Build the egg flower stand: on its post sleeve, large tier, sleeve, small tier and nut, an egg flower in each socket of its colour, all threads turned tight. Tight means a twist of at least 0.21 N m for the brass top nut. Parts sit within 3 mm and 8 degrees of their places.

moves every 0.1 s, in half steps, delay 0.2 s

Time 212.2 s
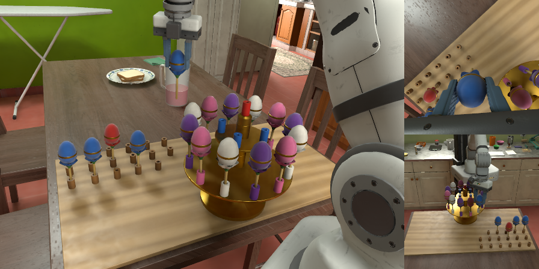C530 R488557444501599511598501481040e525466360

R557474476
R550490477
R561500467
R578500452
R587496436
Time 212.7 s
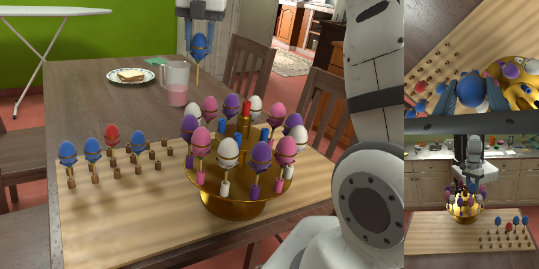C530 R502547438501599511598501481040e534457351

R584494427
R573492426
R561490430
R545490443
R534492454
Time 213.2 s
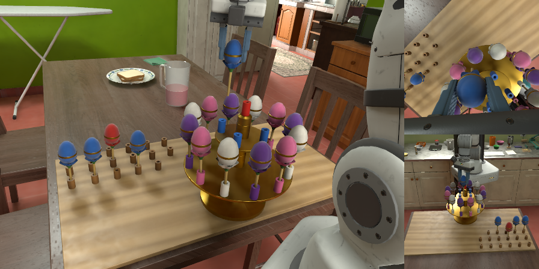C530 R522546421501599512598501481040e544448335

R540494445
R553496429
R562508417
R556522421
R537532448
